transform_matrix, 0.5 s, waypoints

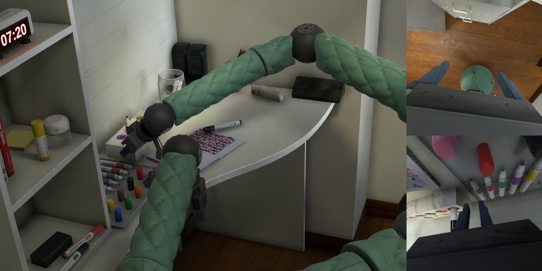R 1006 -144 819, 70 -12 -71, 12 99 -6, 21. L 613 188 866, 0 0 -100, 0 -100 0, 110. Base. Camera 9 1191 1768, 42 -77 -49, -89 -45 -7
right matrix: -0.707 0.121 0.697 1.006 0.047 0.991 -0.125 -0.144 -0.706 -0.056 -0.706 0.819; gripper: 0.021
left matrix: 1.000 0.000 -0.002 0.613 0.000 -1.000 0.001 0.188 -0.002 -0.001 -1.000 0.866; gripper: 0.110
base: 0.000 0.000 0.000

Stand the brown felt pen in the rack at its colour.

right matrix: -0.765 -0.068 0.640 1.010 -0.053 0.998 0.043 -0.137 -0.642 -0.001 -0.767 0.814
left matrix: 1.000 0.000 -0.002 0.613 0.000 -1.000 0.000 0.188 -0.002 0.000 -1.000 0.865
base: 0.000 0.000 0.001
